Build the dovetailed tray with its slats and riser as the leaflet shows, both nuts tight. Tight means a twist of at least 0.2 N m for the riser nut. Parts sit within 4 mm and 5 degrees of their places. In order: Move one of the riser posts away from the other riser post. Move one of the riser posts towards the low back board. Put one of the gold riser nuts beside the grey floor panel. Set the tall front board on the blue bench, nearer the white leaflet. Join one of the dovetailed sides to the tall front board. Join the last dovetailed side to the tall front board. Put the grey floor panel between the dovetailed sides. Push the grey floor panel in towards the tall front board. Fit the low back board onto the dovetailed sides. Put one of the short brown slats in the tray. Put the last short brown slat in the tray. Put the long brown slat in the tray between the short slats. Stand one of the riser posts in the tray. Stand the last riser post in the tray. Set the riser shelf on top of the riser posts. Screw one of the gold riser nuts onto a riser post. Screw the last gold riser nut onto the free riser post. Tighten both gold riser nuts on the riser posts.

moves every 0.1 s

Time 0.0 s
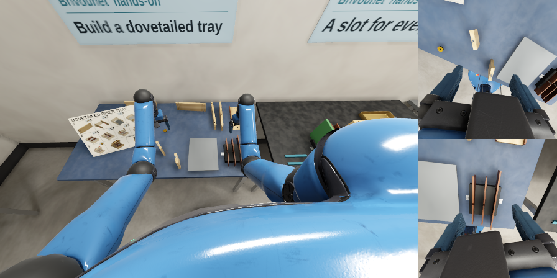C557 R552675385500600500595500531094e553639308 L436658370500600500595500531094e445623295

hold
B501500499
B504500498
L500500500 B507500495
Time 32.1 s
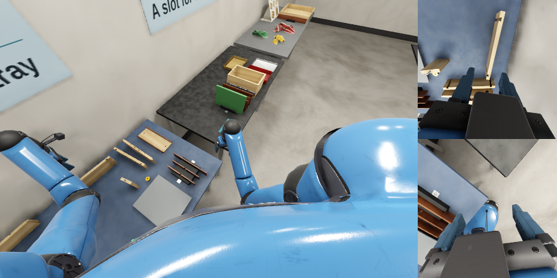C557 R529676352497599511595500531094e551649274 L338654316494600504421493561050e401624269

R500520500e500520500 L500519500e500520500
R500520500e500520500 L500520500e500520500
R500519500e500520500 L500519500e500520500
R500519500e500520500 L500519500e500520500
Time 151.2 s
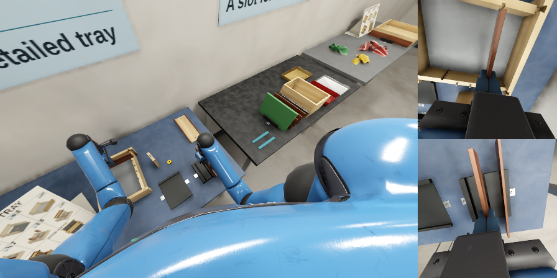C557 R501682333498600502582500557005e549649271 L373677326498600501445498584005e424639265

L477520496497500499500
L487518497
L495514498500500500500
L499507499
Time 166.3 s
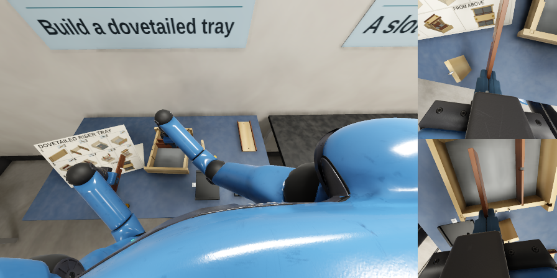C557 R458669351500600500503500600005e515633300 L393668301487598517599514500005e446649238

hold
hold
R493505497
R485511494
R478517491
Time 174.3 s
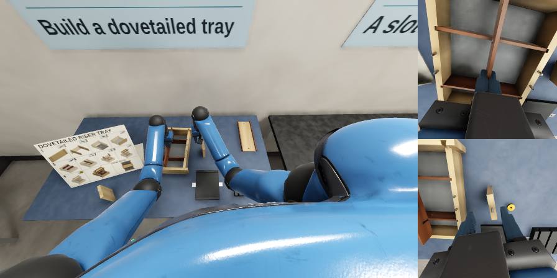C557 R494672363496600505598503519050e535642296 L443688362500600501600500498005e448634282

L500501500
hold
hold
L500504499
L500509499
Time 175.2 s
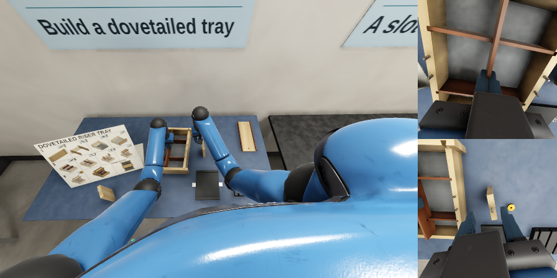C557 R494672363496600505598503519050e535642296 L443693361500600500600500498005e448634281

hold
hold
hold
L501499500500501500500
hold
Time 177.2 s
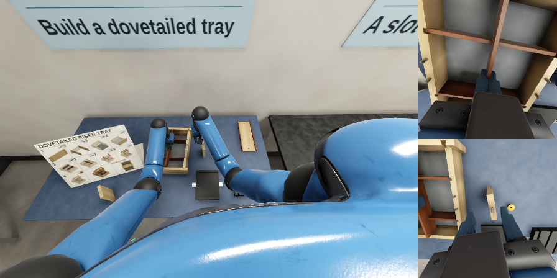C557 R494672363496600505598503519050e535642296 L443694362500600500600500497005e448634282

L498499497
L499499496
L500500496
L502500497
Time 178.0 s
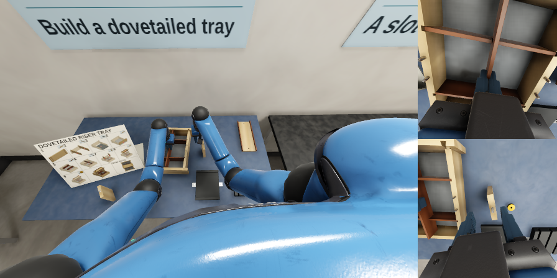C557 R494672363496600505598503519050e535642296 L444694361500600501600500497005e449635281

L500500502
L498500500
L498500499
hold
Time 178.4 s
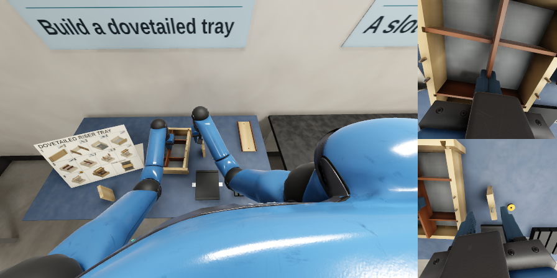C557 R494672363496600505598503519050e535642296 L443695361500600501600500497005e448635281

hold
L500507500
L500514500
L500513500
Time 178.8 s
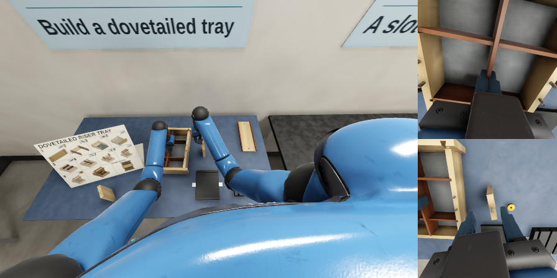C557 R494672363496600505598503519050e535642296 L443699361500600500600500497005e448634282

L500509500
hold
hold
L500501500500500500525
hold
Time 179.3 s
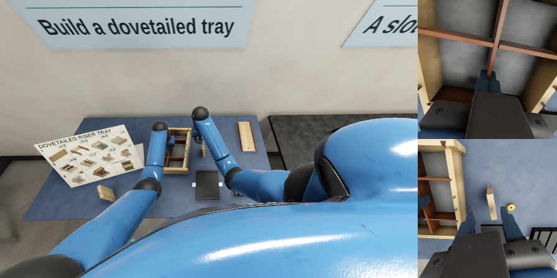C557 R494672363496600505598503519050e535642296 L443700362500600500600500497005e448634282

hold
hold
hold
hold
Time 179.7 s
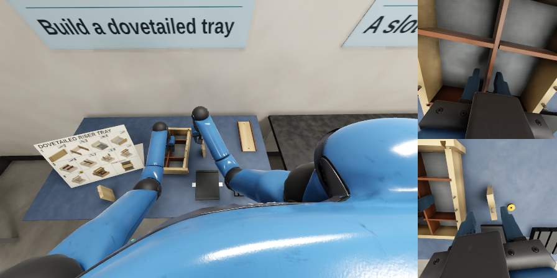C558 R494672363496600505598503519050e535642296 L443701361500600500600500497030e448634282

L500497499
L500488499
L499477499501499500520
L492469493500497500500
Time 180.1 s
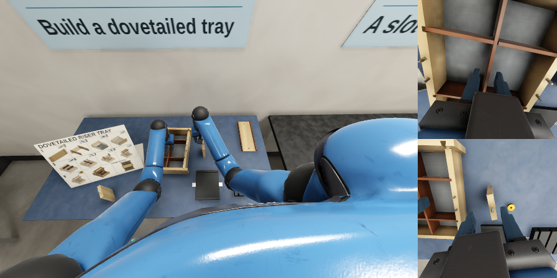C557 R494672363496600505598503519050e535642296 L443693361500600501600500498030e448635281

L482466484500496500500
L469475473500493500500
L458485464499490500500
L454490460499489500500
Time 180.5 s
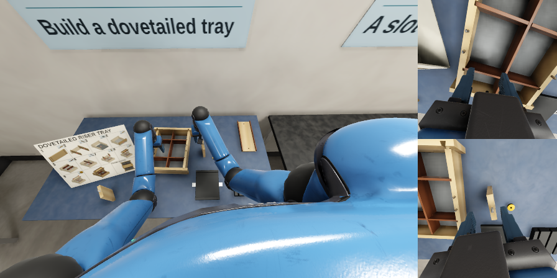C557 R494672363496600505598503519050e535642296 L428683348500600501599500511050e444640272

L454491459500489500500
L454492459499489500500
L454491460499489500500
L454491461501489501500
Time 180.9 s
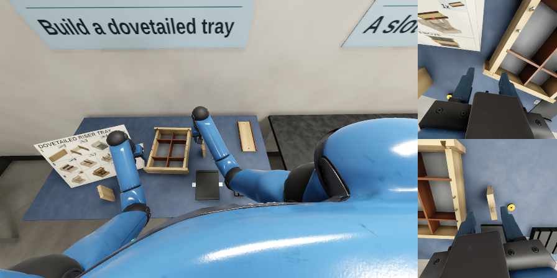C557 R494672363496600505598503519050e535642296 L408679330500600502596499527050e439644261

L454491461503489502500
L453491460503489503500
L453491460503489504500
L453491461503489504500
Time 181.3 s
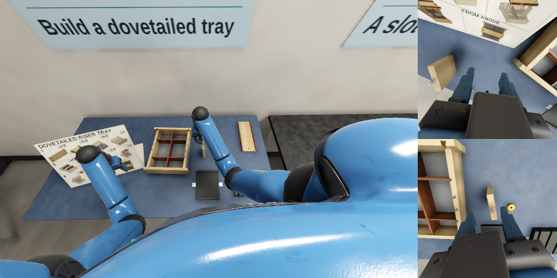C557 R494672363496600505598503519050e535642296 L387675313495600507590501543050e436646252

L453491461502489503500
L455493462501489502500
L459495465500490502500
L468497473499492502500
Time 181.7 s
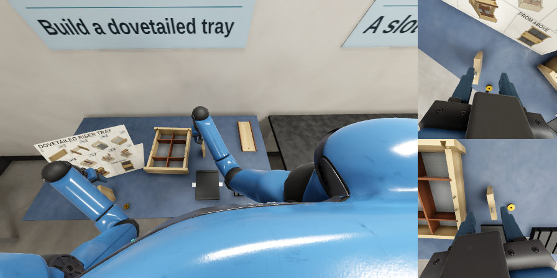C557 R494672363496600505598503519050e535642296 L371672299492599508584502555050e432646247

L478498481499495501500
L489499490499497500500
hold
hold
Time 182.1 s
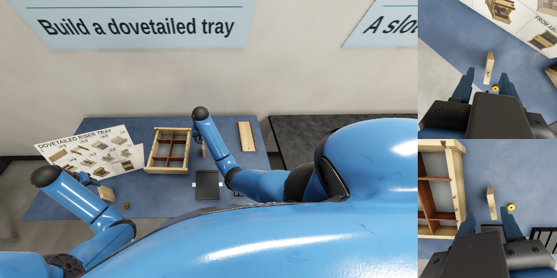C557 R494672363496600505598503519050e535642296 L365672294491599507580503559050e429646247

hold
hold
R505507497498499498500 L503503497
R509516495496499497500 L506509495499499498500
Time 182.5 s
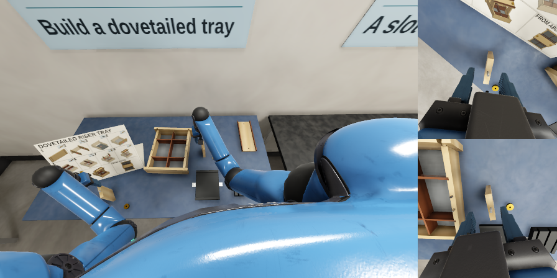C557 R496674362498600503598501520050e535642296 L366673293491599506580503559050e430646247

R507525497496499498500 L506519495496499495500
R502529499498500499500 L505529497495500493500
R500528500 L503531499496500495500
R500523500500500500500 L501528499
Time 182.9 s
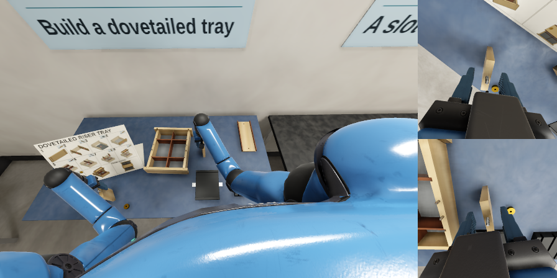C557 R497685362500600500598500520050e537643294 L367684292499600500580500560050e430646246

R500518499 L500522499
R500514499 L500516499
R500512499 L500513500
R501512500 L500513500
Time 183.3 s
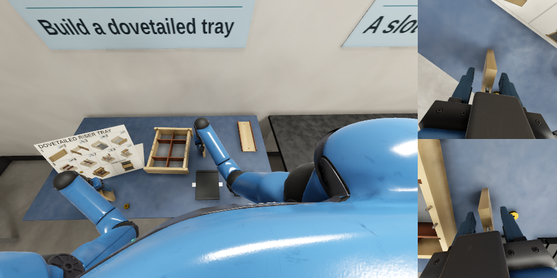C557 R497693362500600500598500520050e537644293 L367693292499600500580501560050e431646246

R500512500 L500513500
R500511500 L500512500
R500507500 L501507500
hold
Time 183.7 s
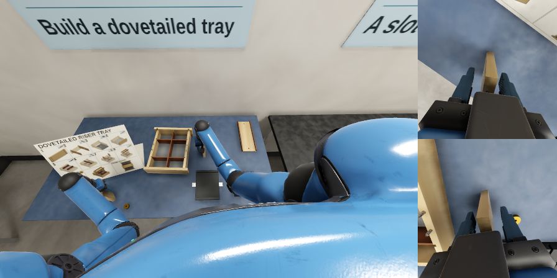C557 R497697362500600500598500520050e538644293 L368697292499600500580501560050e432647245

L500500499
R500499500500500500460 L500500499500500500460
R500499500500500500460 L500500500500500499460
R500499500500500500460 L500500500500500500460
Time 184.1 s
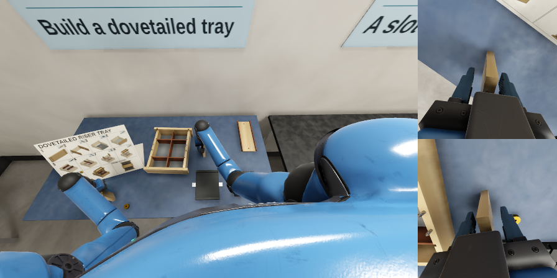C557 R497697362500600500598500520050e537644293 L367697292500600500580500560050e432647245

hold
hold
R500500500500500500462 L500499500500500500464
hold
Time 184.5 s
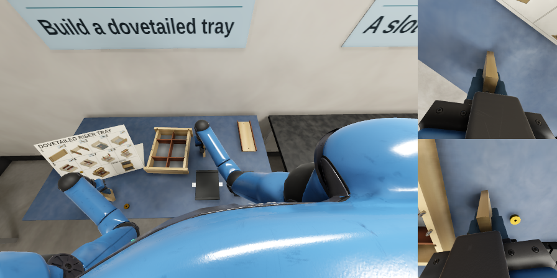C557 R497697362500600500598500520019e537644293 L367697292499600500580501560019e432647245

hold
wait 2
R499490500 L503487501
R495478500500501500500 L510476503500502500500
R486469500500502500500 L528474508500506500500
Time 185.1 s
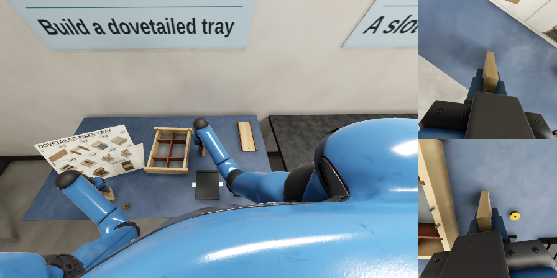C557 R496692362500600500598500519019e537643293 L369692292499600500581501559019e433647245

R477465499500504500500 L545477514500509500500
R471465499500505500500 L551476522502511501500
R466467499499506500500 L551474528504513502500
R462470500499507500500 L546473535506515503500
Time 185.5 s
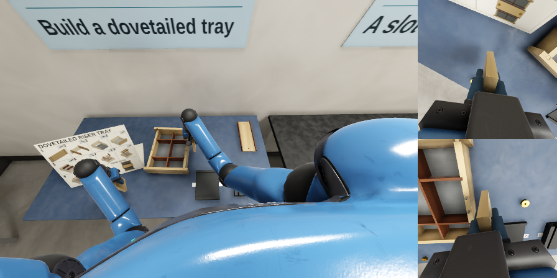C557 R481675362500600500599500510019e529639299 L393679304496600505591502542019e441649243

R460474500500507500500 L540472542508515504500
R459479499500507500500 L531471550508515504500
R460484499500507501500 L522470554507515504500
R467488500500505501500 L513470558506515503500
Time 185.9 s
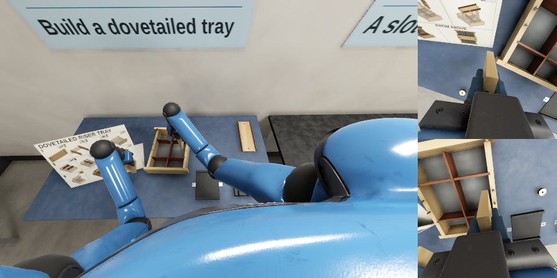C557 R463667361500600500600500500019e517632305 L405667326491598516598505521019e442647251

R477492500500503500500 L505472560504514502500
R489496500500502500500 L497475558501513502500
L493478554499511501500
L493483541498508500500
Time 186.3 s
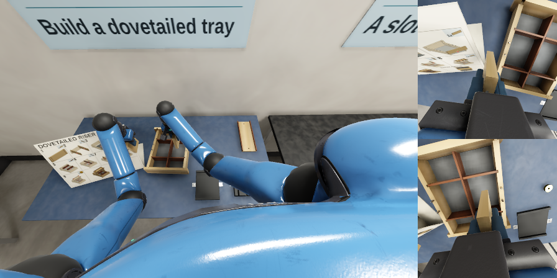C558 R459666361500600500600500497019e513629306 L404657350493598518600507503019e435638272

L494489527498506500500
R500499499 L496494513499503500500
hold
L500499499500500500500
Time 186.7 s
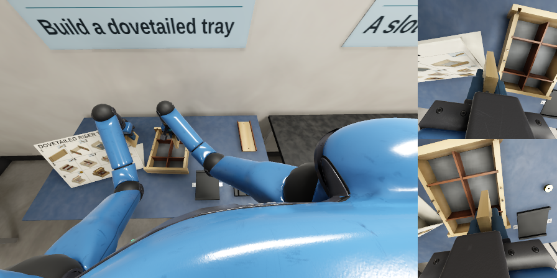C557 R459666361500600500600500497019e513629306 L402655355494598516600506499019e432633279

hold
hold
hold
R501500500
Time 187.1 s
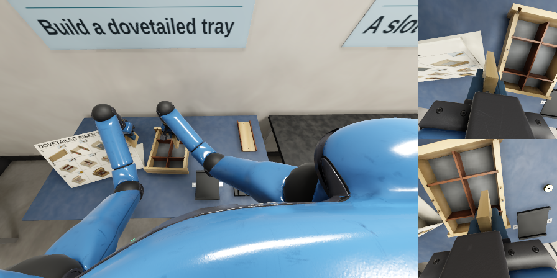C558 R459666361500600500600500497019e513629306 L402655355494598516600506499019e432633279

hold
hold
hold
R509503499
R519508499
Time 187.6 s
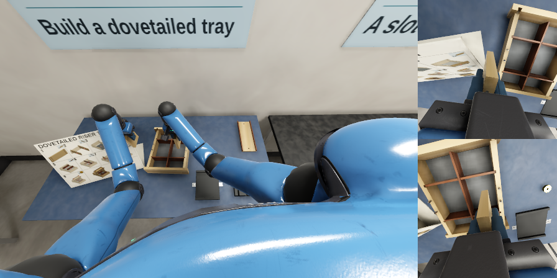C557 R461666361500600500600500497019e514630306 L402655355494598516600506499019e432633279

R524512499
R524514499
R517515499
R507513499
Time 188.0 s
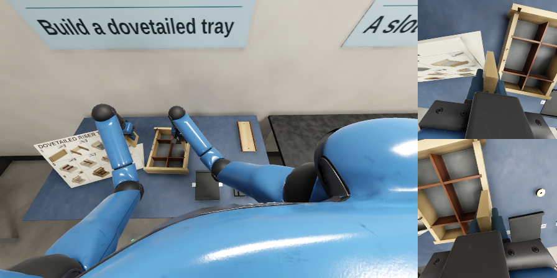C557 R470673361500600500600500497019e521635303 L402655355494598516600506499019e432633279

R501508499
R500502500
hold
hold
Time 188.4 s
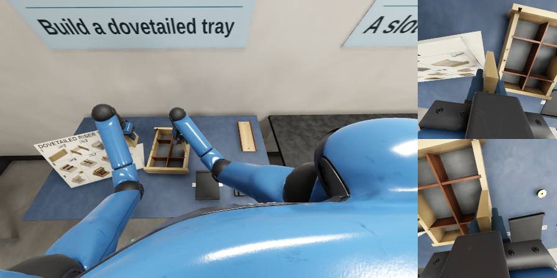C557 R471675361500600500600500497019e522635302 L402655355494598516600506499019e432633279

hold
hold
R500499499
hold
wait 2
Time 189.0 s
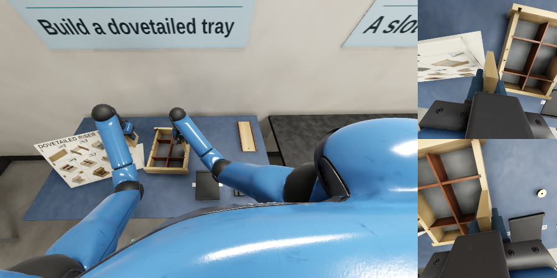C557 R470675361500600500600500497019e522635302 L402655355494598516600506499019e432633279

R500501499
R500503500
R500503500
R500502500
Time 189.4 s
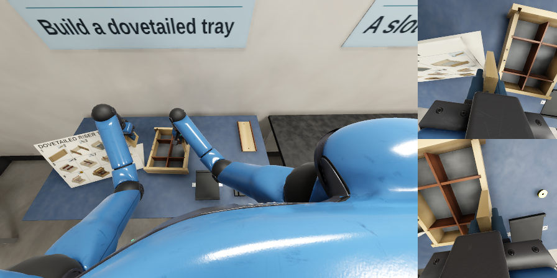C557 R470676361500600500600500497019e522635302 L402655355494598516600506499019e432633279

R500502499
R500502499
hold
R501500500
hold
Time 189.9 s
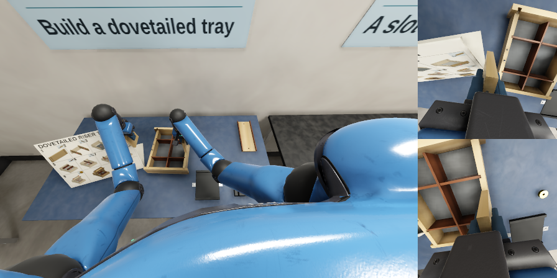C557 R470677361500600500600500497019e522635302 L402655355494598516600506499019e432633279

hold
R500503499
R500506499
R500507500
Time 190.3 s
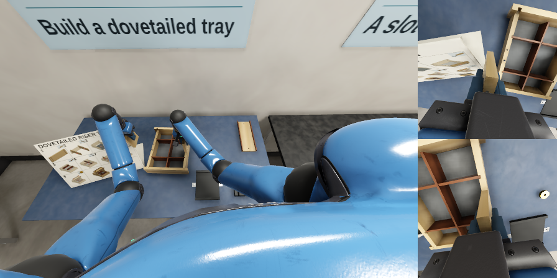C557 R470679361500600500600500497019e522636301 L402655355494598516600506499019e432633279

R500506500
R500503500
hold
hold
R500500501
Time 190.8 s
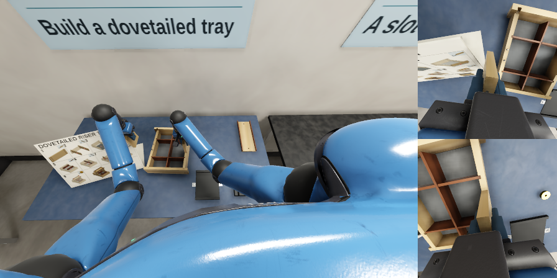C557 R470679361500600500600500497019e522636302 L402655355494598516600506499019e432633280

hold
R500500500
hold
hold
R500499500
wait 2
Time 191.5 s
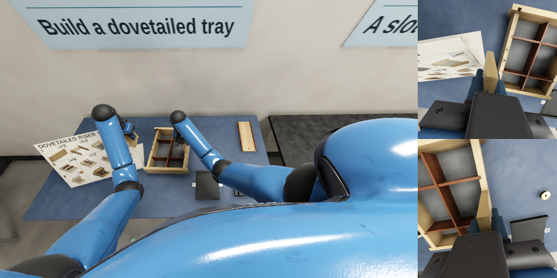C557 R470679361500600500600500497019e522635302 L402655355494598516600506499019e432633279

R500499500500500500525
R500500500
hold
hold
hold
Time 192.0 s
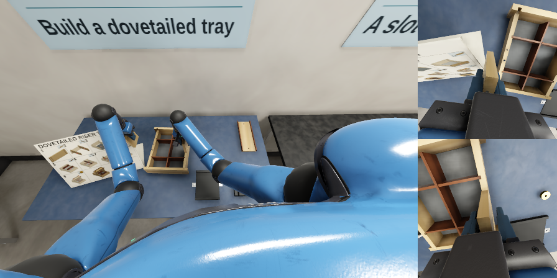C557 R470679361500600500600500497042e522635302 L402655355494598516600506499019e432633279

hold
hold
R501493499 L506502501499500500500
R501482498 L514506503498500499500
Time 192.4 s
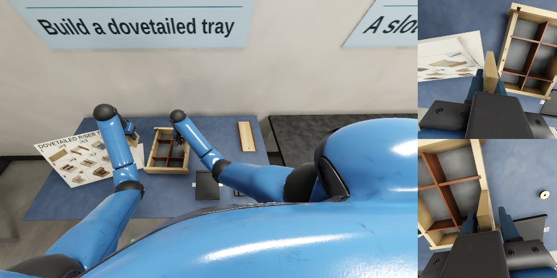C557 R470677361500600500600500497044e522635302 L404656355494599515600506499019e433633280

R500469500503500503500 L524510506496500498500
R499457502507500506492 L533513509494500498500
R505454503510500508500 L538515511494500498500
R514457504512500510500 L538515511494500497500
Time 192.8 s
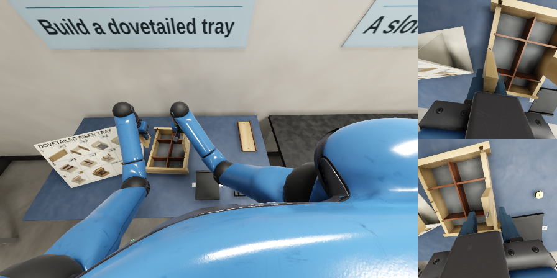C557 R472659362490599512599511498041e523636301 L419662360498600506600503498019e438632283

R531473505511500508500 L533513508495500497500
R550495506507500502500 L524509506497500498500
R560511506503500498500 L513505503498500499500
R561517505500500496500 L505501501
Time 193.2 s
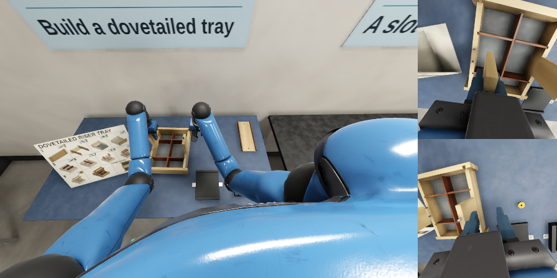C557 R493658364487597521599514499036e535643295 L427666362500600501600500498019e441631286

R561520505499499495500
R561520505498499494500
R562520504496500494500
R562520504496500495500
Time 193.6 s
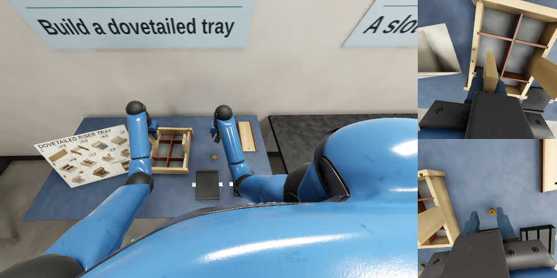C557 R518665366493598517600507500036e545646290 L427666362500600501600500498019e441631286

R561519504495500496500
R561519503494500496500
R561520503493500496500
R561520504493499497500
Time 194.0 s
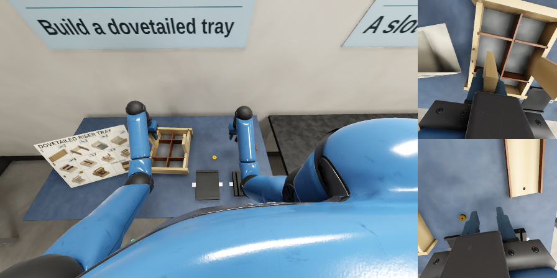C557 R544674368498600508600502500036e552646289 L427666362500600501600500498019e441631286

R560519504493499498500
R560519504494500498500
R559518505497500499500
R557518505
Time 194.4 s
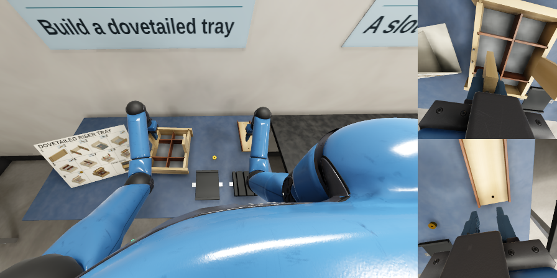C558 R574684370499600500600501501036e559645294 L427666362500600501600500498019e441631286

R547515503500499499500
R533510502
R519505502
hold
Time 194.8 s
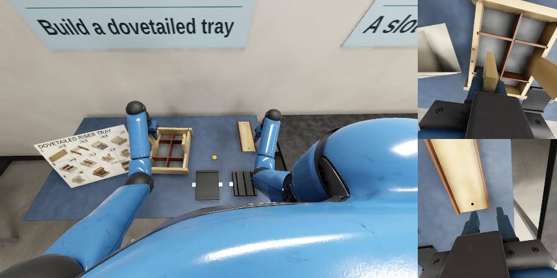C557 R586688371499600500600501502036e564644296 L427666362500600501600500498019e441631286

R501500500
hold
hold
L495502500
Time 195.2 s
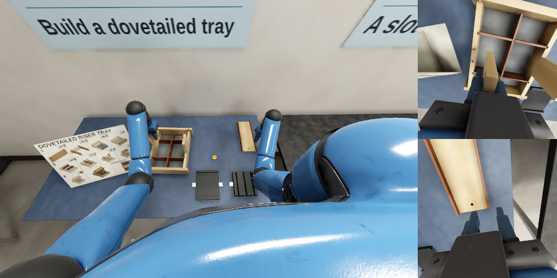C557 R587688371500600500600500502036e564644296 L427666362500600501600500498019e441631286

L486505500
L479509500
L475514499
L480515499
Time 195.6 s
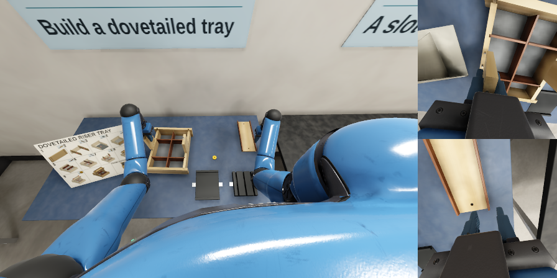C557 R587688371500600500600500502036e564644296 L418671362500600501600500498019e438630286

L490515500
L497510500
hold
L500500499
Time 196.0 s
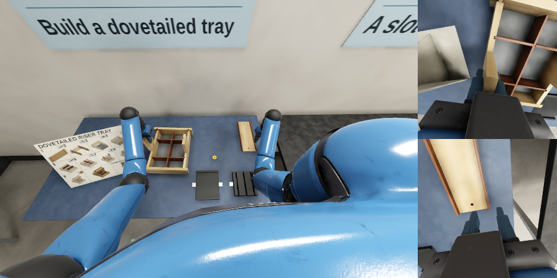C557 R586688371500600500600500502036e564644296 L416675362500600501600500498019e437630285

hold
hold
L500500500
L500502500
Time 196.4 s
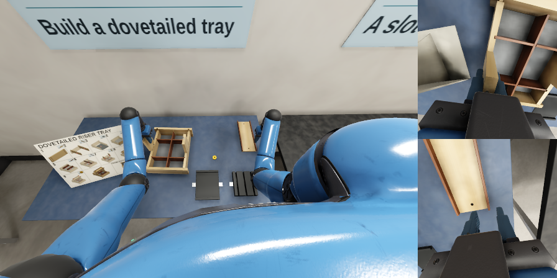C557 R587688371500600500600500502036e564644296 L416675362500600501600500498019e437630285

L501503500500501500500
L501502500
L500502500
L500502500
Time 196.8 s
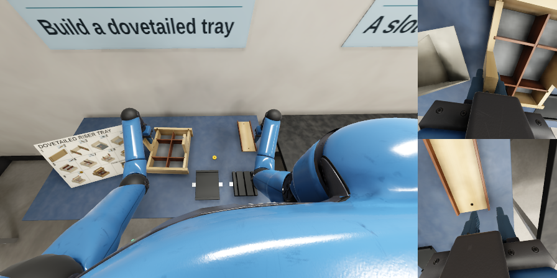C557 R587688371500600500600500502036e564644296 L416676362500600501600500497019e437631285

L500502499
hold
hold
hold
L500502500
